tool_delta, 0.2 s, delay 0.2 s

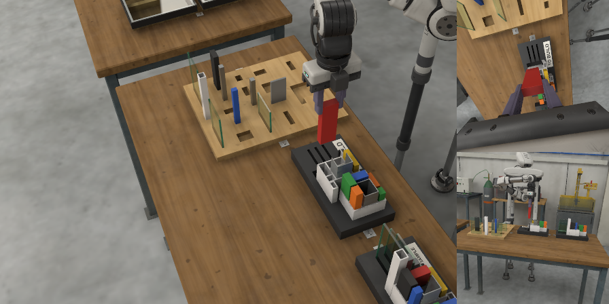R 149 837 872, -1 100 0, 94 0 34, 38. Base. Camera 1071, -6 74 67, 100 8 0

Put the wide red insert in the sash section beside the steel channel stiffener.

R472511543500500500490
